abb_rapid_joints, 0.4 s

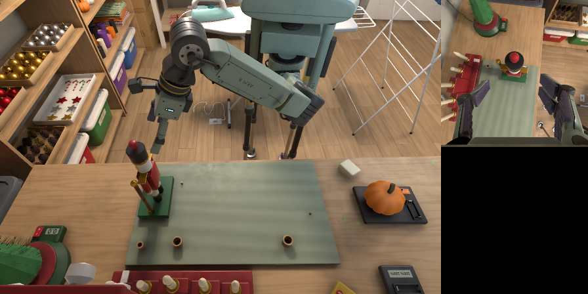R joints -14 112 55 68 77 102 3, 737 -291 1201, 16 -43 -89, -94 -35 0, 92. Torso joints 615. Camera 1089 -25 1651, -59 -18 -78, -23 97 -4
MoveAbsJ [-13.7,112.0,55.2,68.0,77.1,101.9,3.4], vmax, fine, tool0;
g_MoveTo 92.1;
Set_torso [614.8];

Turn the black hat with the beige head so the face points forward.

MoveAbsJ [-15.7,113.4,53.2,67.7,75.4,104.2,3.8], vmax, fine, tool0;
